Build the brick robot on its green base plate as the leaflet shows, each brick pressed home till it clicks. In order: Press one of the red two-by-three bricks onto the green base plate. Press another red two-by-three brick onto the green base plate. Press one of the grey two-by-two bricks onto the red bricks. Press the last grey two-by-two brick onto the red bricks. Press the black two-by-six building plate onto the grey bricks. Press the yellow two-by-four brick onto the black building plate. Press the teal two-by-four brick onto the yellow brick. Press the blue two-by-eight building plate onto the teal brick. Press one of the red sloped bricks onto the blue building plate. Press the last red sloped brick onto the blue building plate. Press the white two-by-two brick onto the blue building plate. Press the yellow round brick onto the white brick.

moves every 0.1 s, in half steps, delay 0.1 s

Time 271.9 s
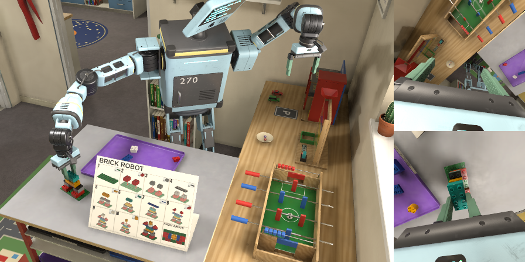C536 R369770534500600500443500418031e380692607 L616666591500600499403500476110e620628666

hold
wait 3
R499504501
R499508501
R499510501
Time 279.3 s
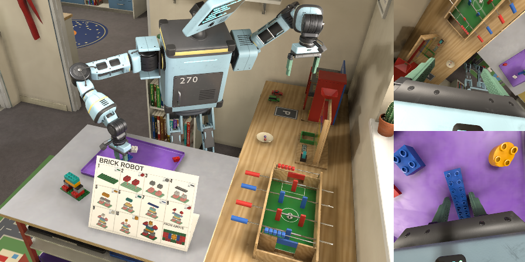C536 R415791582500600501419500559042e368693626 L616666591500600499403500476110e619628666

R500500500500500500469
hold
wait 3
R500480500
R499458499500496500500
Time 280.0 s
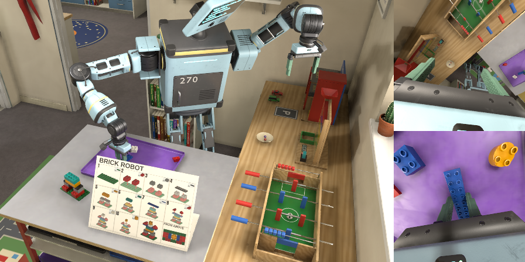C536 R415791582500600501419500559031e368693626 L616666591500600499403500476110e620628666

R488442489500478500500
R474438475500460500500
R458440454500448500500
R444448440500442500500
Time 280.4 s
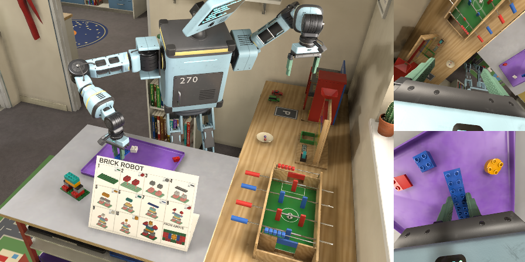C536 R412779580500600500411500545031e365690631 L616666591500600499403500476110e619628666

R436456430500438500500
R435464426500436500500
R433470428500436500500
R432472426499436501500
